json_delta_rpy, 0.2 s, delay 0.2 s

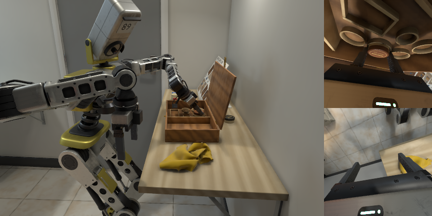R 275 -385 967, 0 0 -100, 0 100 0, 110. L 467 235 857, 58 28 -77, -43 90 0, 56. Base. Camera 494 -969 1311, -18 92 -34, 98 19 -1

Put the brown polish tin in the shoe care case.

{"right": {"position": {"x": 6.5, "y": 15.1, "z": 6.1}, "rotation": {"roll": -0.2, "pitch": -1.1, "yaw": 0.0}}, "left": {"position": {"x": 0.2, "y": 0.0, "z": -0.4}, "grip": 0.60}}
